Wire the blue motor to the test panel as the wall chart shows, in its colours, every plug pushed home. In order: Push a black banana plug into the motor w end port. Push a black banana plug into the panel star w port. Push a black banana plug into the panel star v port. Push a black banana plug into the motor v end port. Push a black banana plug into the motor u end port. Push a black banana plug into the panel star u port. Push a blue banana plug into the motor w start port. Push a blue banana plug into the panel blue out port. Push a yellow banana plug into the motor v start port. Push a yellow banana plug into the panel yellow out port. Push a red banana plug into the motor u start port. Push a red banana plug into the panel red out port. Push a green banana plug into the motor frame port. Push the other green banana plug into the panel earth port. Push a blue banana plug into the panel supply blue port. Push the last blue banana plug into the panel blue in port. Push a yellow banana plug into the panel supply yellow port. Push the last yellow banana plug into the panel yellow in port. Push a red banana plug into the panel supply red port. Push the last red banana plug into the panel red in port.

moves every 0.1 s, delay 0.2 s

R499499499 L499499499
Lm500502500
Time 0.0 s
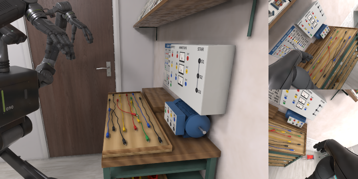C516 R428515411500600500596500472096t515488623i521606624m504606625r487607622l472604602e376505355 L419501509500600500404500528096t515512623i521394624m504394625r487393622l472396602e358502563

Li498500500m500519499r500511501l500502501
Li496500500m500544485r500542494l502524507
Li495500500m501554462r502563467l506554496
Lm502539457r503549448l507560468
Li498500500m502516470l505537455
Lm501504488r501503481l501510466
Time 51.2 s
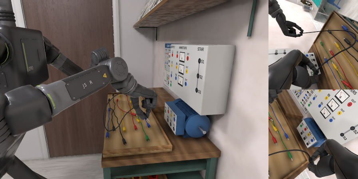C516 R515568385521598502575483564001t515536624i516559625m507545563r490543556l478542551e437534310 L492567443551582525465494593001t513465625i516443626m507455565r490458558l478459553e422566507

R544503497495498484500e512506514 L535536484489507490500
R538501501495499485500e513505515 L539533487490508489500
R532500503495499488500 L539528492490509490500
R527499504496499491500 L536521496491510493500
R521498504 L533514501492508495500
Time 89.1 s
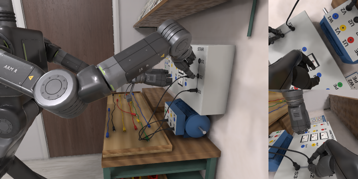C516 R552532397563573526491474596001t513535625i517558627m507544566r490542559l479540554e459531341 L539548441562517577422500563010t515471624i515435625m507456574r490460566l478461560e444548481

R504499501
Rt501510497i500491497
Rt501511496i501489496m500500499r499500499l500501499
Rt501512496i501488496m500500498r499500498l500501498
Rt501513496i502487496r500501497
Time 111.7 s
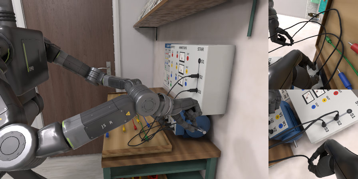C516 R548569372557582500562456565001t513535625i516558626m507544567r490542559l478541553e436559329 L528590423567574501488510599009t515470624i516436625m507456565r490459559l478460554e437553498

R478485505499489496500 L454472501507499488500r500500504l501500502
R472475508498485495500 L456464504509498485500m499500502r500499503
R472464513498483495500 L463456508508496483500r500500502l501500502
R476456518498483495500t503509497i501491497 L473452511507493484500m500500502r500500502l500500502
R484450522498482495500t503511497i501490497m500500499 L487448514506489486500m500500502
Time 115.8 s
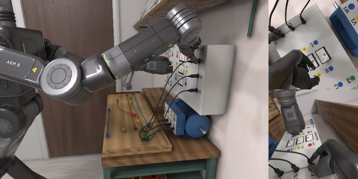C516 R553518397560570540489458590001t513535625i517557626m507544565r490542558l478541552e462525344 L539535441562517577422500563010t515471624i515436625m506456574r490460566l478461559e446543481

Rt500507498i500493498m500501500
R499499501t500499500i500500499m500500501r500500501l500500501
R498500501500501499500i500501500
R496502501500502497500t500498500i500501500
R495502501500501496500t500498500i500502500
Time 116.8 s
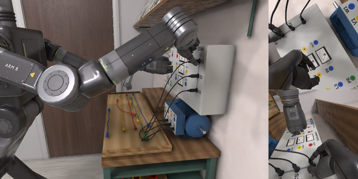C516 R552519397563567539489458590009t514529625i516563626m507545566r490542559l478541554e460528342 L539535441562517577422500563010t515471624i515436625m506456574r490460566l478461559e446543481

Rt501506500i501494500
Rt501506498i501493497
Rt502520492i503478491m500500498r500500498l501501498
Rt504533484i506467482m500500497r500500497
R500498501t505537481i508464479m500500497r500500497l501500497
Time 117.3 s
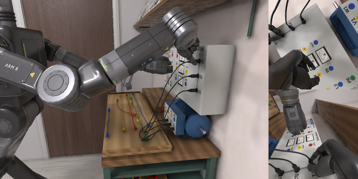C516 R552519397563567539489458590001t515535624i516558625m506544574r490540566l479539559e460528342 L539535441562517577422500563010t515471624i515436625m506456574r490460566l478461559e446543481

R503498501t505536481i508464479m500500497r500500497l500500498
R507499500m500500497r500500497l500500498
R509500498m500500497r500500497l500500498
R511500498500501500500m500500497r500500497l501501498
R513500497
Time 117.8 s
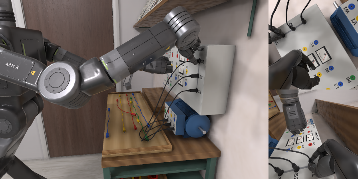C516 R553518397562567540488458590000t516537624i516558625m506544569r490540561l479540555e461526344 L538534441562517577422500563010t515471624i515436625m506456574r490460566l478461559e446543481

R513501498m500500497r500501497l500501498
hold
R506501499m500500497l500500498
R501501502
R498501503t503535481m500501498r499501499l500501499
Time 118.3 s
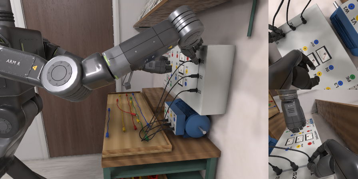C516 R555518397562568540488458590000t517537624i517558625m506544565r490541557l479541552e462524345 L538534441562517577422500563010t515471624i515436626m506456574r490460566l478461559e446543480

hold
R499500502
Rr500502499
hold
Rt503527487i505471486r500501500 Lt500501500i500499500
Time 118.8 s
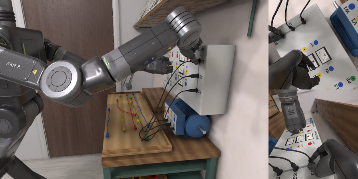C516 R554518397563567539489458590000t516537624i516558625m506545563r490542556l478542551e462526344 L539535441562517577422500563010t515471624i515436626m506456574r490460566l478461559e446543481

Rt501510497i502490497r500499500 L495500503499499501500
R500499502t500499500i500501500 L490501507497497502500
R499498501t500499500i499501500r500499500 L484503514495495504500
R497496501t500499500i499501500 L479505522494493506500
R492492499500500501500t500498500i500502500 L477508531494492507500
R486490498501501502500i500502499 L476510538494491508500
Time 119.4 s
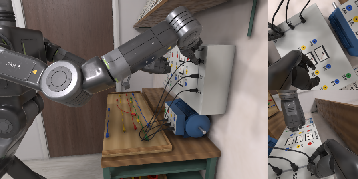C516 R554518397563567539489458590003t516534624i516560626m506545563r490542556l478542551e462526344 L535536445558523578419500559011t514472624i515435626m506456574r490460566l478461559e445546483

R479491499502503506500t499492499i499507499m500498503r500499504l500498502 L475513546494491509500
R474496504504505510500t499493500i499506500m500499504r500499503l501497503 L475515550494492509500
R469502512505506515500m500499507r500499507l500498505 L477517553494492509500
R465507519506507517500m500501505 L479518554494491509500e485509533
R462512525506508518500m500500503l500500502e487516486 L481517554495491509500
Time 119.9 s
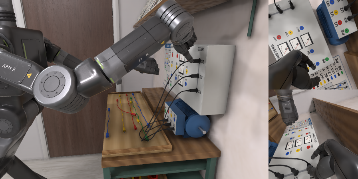C516 R546516397557572539498454589013t515527624i515567625m506544566r490541559l479539554e458531337 L522543465542539582413493548011t514472624i515435626m506456574r490460566l478461559e438553496

R460515530506508518500m500500502r500500502l501500502 L481517554495491508500
R458517533506508518500m500500502r500500502 L482519554495490508500
R457519536507508518500m500500502r500500502 L482520555495490507500
R459520536507508518500m500500502l500500502 L483519554495489506500
R459521537507508518500m500500502 L484520555495489504500
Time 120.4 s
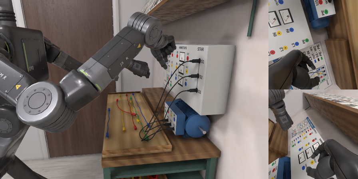C516 R526524411539583540525449582015t515526624i515567626m506544571r490540565l479539558e452540332 L512553492523551583408484535011t514472624i515435626m506456574r490460566l478461559e429557512

R460521537506507518500m500500502 L485521554495488502500
R461522537506507518500 L485522554495488499500
R461523537506508519500 L485523554495488497500
R462524537506508519500 L486523554496489496500
R462525537507508518500 L486525554496489494500
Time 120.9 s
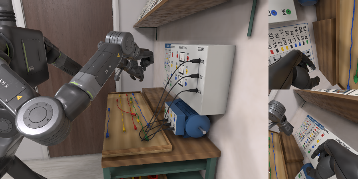C516 R505535429518588545551453572014t515526624i515567626m506543574r490540566l479539560e449549337 L503565519505560580403483518011t514472624i515435626m506456574r490460566l478461559e416560524

R463526536507508518500 L487526552496490493500
R464527536506508518500 L489527550496491492500
R464528535506508518500 L491527547495491492500
R465531535506508518500 L493527542495491492500
R467532533506508518500 L495525534495491493500
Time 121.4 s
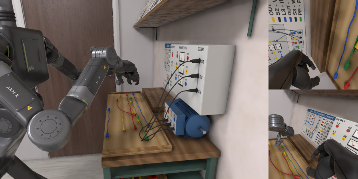C516 R486548448497585553574466558014t515526624i515567626m506543574r490540566l479539560e443562349 L497578546498566575400495501011t514472624i515435626m506456574r490460566l478461559e401562532

R470532529506508517500 L498523525495491494500
R474531524506508517500e477522518 L501521517495491495500
R481530518506508517500e483515508 L502515509496494496500
R487527512506508517500e488509501 L501509505497496498500
R491521507505506514500e492504498
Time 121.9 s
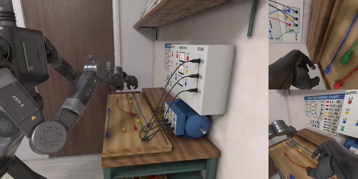C516 R470564463480575563588486544014t515526624i515567626m506543574r490540566l479539560e432574359 L496592560493573568401505485011t514472624i515435626m506456574r490460566l478461559e398565531

R494515503503504509500e496502497 L500500499
R498507501502502504500e499501498
R499502500e500500499
hold
R499499499500500500500
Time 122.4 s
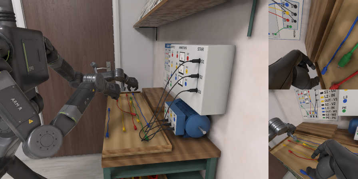C516 R467573467473567569593500537014t515526624i515567626m506543574r490540566l479539560e429576358 L496593561493574567402505483011t514472624i515435626m506456574r490460566l478461559e398565531

hold
hold
R500498498
R500499497 L500498498
R500499497
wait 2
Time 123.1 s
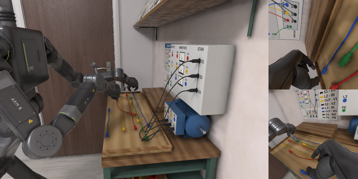C516 R467573466473567569593500537014t515526624i515567626m506543574r490540566l479539560e429576358 L496593561493574567402505483011t514472624i515435626m506456574r490460566l478461559e398565531

L500505499
L500512498500501499500
L500517498
L500517499
L500513498
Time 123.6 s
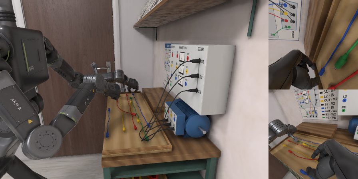C516 R467573466473567569593500537014t515526624i515567626m506543574r490540566l479539560e429576358 L496598560494574567402506484011t514472624i515435626m506456574r490460566l478461559e398566530

L499508498
L499503499
Lt503500501e500498503
hold
Lt505500501
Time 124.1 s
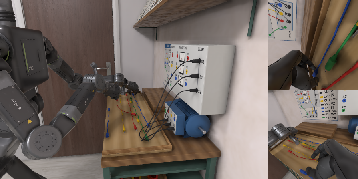C516 R467572466473567569593500537014t515526624i515567626m506543574r490540566l479539560e429576358 L497601560494574567401506484011t512472624i515435626m506456574r490460566l478461559e398567529

R500499499
Lt504497500i500503500
Lt503494500i500505500
Li501506500
Lt503494500i501506500
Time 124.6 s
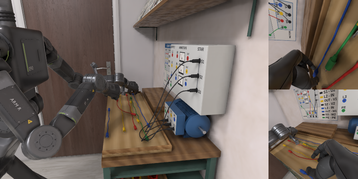C516 R467572466473567569593500537014t515526624i515567626m506543574r490540566l479539560e429576358 L497601560494574567401506484008t512470625i515437626m506456574r490460566l478461559e398567529

Lt503493500i501506500
Lt503494500i501507500
L499502500500500501500t502497499i500504499
Lt503493498i501507497m500500499r500500499
Lt503489496i502511495m500500497r500500497l501500497
